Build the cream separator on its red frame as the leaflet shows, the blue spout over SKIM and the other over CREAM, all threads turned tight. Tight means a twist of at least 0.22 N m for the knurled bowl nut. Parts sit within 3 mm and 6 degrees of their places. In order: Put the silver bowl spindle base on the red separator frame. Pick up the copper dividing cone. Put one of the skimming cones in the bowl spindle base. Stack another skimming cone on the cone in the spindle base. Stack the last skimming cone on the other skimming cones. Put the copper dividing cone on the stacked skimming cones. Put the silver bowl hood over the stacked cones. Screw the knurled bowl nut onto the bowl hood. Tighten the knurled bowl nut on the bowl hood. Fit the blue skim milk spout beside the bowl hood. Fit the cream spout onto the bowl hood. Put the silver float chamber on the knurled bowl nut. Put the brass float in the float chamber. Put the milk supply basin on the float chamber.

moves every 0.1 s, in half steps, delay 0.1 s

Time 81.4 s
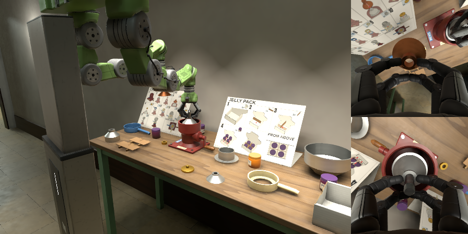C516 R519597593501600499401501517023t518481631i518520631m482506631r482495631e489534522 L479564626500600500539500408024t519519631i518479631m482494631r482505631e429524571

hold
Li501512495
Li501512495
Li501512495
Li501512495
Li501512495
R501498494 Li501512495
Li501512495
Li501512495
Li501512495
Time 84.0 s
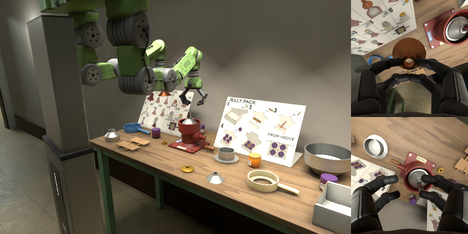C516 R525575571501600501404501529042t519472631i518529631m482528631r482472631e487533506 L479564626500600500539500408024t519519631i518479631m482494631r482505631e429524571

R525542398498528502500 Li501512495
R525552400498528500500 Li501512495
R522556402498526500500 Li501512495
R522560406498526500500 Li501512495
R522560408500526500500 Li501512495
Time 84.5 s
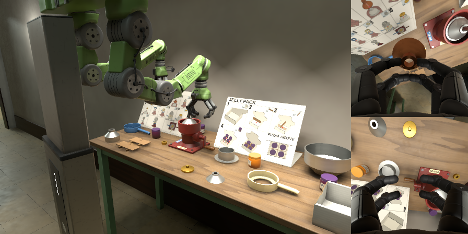C516 R532586545501600500414500551040t519472631i518528631m482528631r482472631e483542487 L479564626500600500539500408024t519519631i518479631m482494631r482505631e429524571

R522560408500524500500 Li501512495
R522562408500522500500 Li501512495
R522562408498520500500 Li501512495
R522560408498520500500 Li501512495
R522560410500516500500 Li501512495
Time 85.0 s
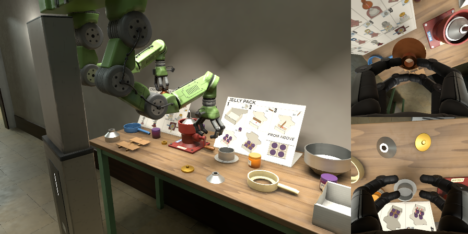C516 R538602521500600500427500568040t519472631i518528631m482528631r482472631e477551475 L479564626500600500539500408024t519519631i518479631m482494631r482505631e429524571

R519560412500512500500 Li501512495
R518552421498508498500 Li501512495
R515540437 Li502512495
R508526459 Li502512495
R504514476 Li502512495
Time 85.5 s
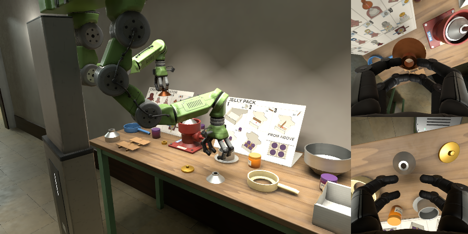C516 R543616501499600500434499575040t519472631i518528631m482528631r482472631e473556469 L479564626500600500539500408024t519519631i518479631m482494631r482505631e429524571

R501506488 Li502512495
Li502512495
Li502512495
Li502512495
Li502512495
Li502512495
Lt500492496i502512495
Li502512495
Li502512495
Li502512495
Li502512495
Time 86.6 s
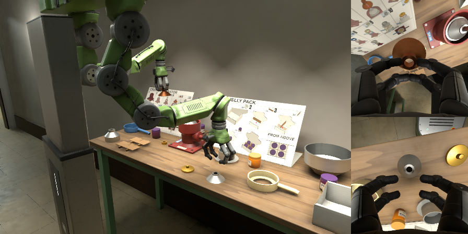C516 R544619497500600500434500575040t519472631i518528631m482528631r482472631e472557468 L479564626500600500539500408024t519519631i518479631m482494631r482505631e429524571

R498500500 Li502512495
Li502512495
Li502512495
Li502512495
Li502512495
R500502500 Li502512495
R500516500 Li502512495
R498532498 Li502512495
R498548498 Li502512495
R500554498 Li502512495
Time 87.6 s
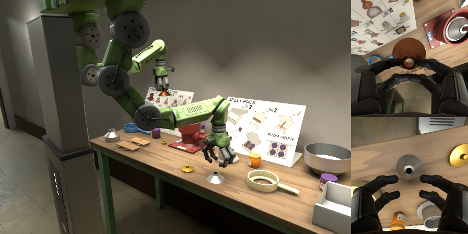C516 R544623497500600500434500575040t519472631i518528631m482528631r482472631e473558469 L479564626500600500539500408024t519519631i518479631m482494631r482505631e429524571

R498548498 Li502512495
R498534498e500514500 Li502512495
R498520500e500510500 Li502512495
R498510500e500506500 Li502512495
R498502498 Li502512495
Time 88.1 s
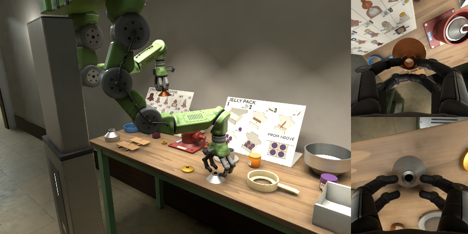C516 R544633497500600500434500575040t519472631i518528631m482528631r482472631e473561469 L479564626500600500539500408024t519519631i518479631m482494631r482505631e429524571

Li502512495
Li502512495
Li502512495
Li502512495
Li502512495
Li502512495
Li502512495
Rt500503500i500497500m500497500r500503500 Li502512495
Rt500505500i500495500m500495500r500505500 Li502512495
Ri500495500m500495500r500505500 Li502512495
Rt500503500i500495500m500495500r500505500 Li502512495
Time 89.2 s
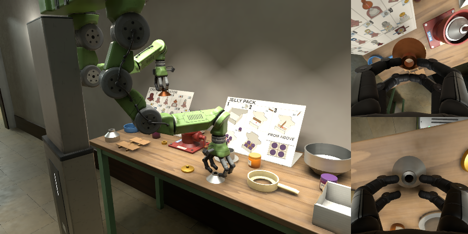C516 R544634497500600500434500575035t519474631i518525631m482525631r482474631e473561469 L479564626500600500539500408024t519519631i518479631m482494631r482505631e429524571

Rt500502500i500495500m500495500r500505500 Li502512495
Rt500502500i500495500m500495500r500505500 Li502512495
Rt500503500i500495500m500495500r500505500 Li502512495
Rt500499500i500500499m500495500r500505500 Li502512495
Rm500495500r500505500 Li502512495
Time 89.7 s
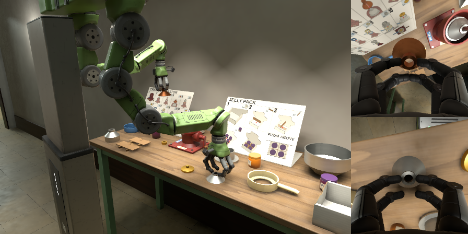C516 R544634497500600500434500575026t519478631i518519631m482519631r482481631e473561469 L479564626500600500539500408024t519519631i518479631m482494631r482505631e429524571

Ri500501499m500495500r500505500 Li502512495
R500500500m500495500r500505500 Li502512495
Rm500495500r500505500 Li502512495
Rm500495500r500505500 Li502512495
Rm500495500r500505500 Li502512495
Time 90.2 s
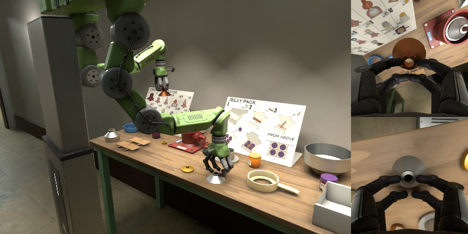C516 R544634497500600500434500575028t519477631i518520630m482511631r482489631e473561469 L479564626500600500539500408024t519519631i518479631m482494631r482505631e429524571

Rm500495500r500505500 Li502512495
Rt500507499i500496499m500497498r500503498 Li502512495
Rt500510497i500491497m500493495r500507495 Li502512495
Rt500511496i500488495m500490493r500510493 Li502512495
Rt500506498i500492497m500495497r500505497 Li502512495
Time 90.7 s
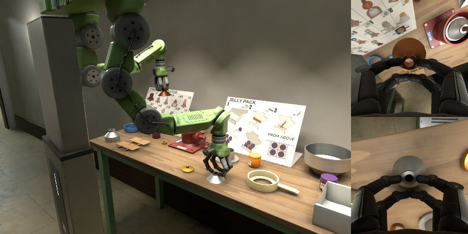C516 R544634497500600500434500575025t519479631i518520630m482506631r482493631e473561469 L479564626500600500539500408024t519519631i518479631m482494631r482505631e429524571

Rt500504499i500493498m500496498r500504498 Li502512495
Li502512495
Ri500493497 Li502512495
R498498498 Li502512495
R498484498 Li502512495
R498464502 Li502512495
R492440519502496500500 Li502512495
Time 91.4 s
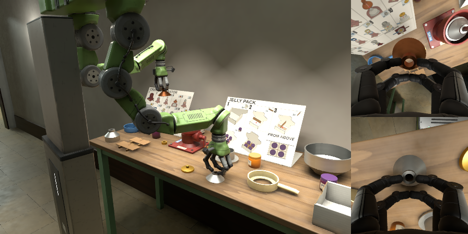C516 R544632497500600500434500575023t519481631i518519631m482506630r482494630e473561469 L479564626500600500539500408024t519519631i518479631m482494631r482505631e429524571

R488422541500492500500t500507497i500490497m500493497r500507497 Li502512495
R482418560500484500500i500489496m500492496r500508496 Li502512495
R478422574500476500500t500508496m500491495r500509495 Li502512495
R477428582500468502500t499509496i500488494 Li502512495
R477430586500464502500t499509495i500487493m500490494r500510494 Li502512495
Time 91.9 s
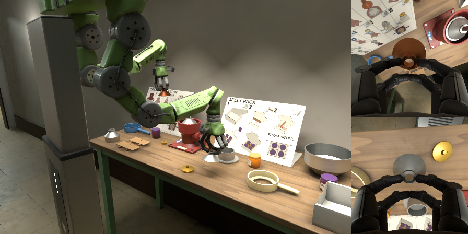C516 R541614509501600500426501568022t519481632i518519631m482506630r482494630e473556470 L479564626500600500539500408024t519519631i518479631m482494631r482505631e429524571

R477432588502462502500 Li502512495
R475436586502462502500 Li502512495
R475438582500462500500 Li502512495
R476440580500460500500 Li502512495
R478440578500460500500 Li502512495
